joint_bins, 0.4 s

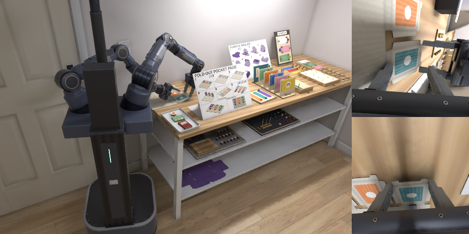R joints 20 63 -58 69 45 73 -3, 394 -522 35, -12 32 -94, -94 -35 0, 65. L joints -56 93 2 69 -7 -24 80, 361 -433 43, 30 -81 -50, 17 -47 87, 64. Torso joints 573. Base. Camera -1334 -166 945, 83 -13 -53, -14 -99 2

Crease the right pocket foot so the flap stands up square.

114 105 125 143 112 156 134 138 128 128 128 128 128 128 128 152 128 128 128 128
